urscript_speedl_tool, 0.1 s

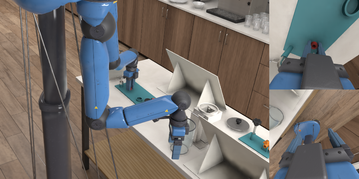R 215 874 1087, 0 100 0, 2 0 -100, 94. L 38 1042 1869, 0 100 0, -59 0 -81, 23. Base. Camera 1067, 3 49 87, 100 -6 0

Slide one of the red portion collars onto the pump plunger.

speedl(in_tool([0.000, 0.000, 0.000, 0.00, 0.00, 0.00]), a=5) # right
rq_move(0) # right
speedl(in_tool([-0.007, 0.000, -0.147, 0.00, 0.00, 0.00]), a=5) # left
rq_move(254) # left
set_base([0.000, 0.000, 0.00])
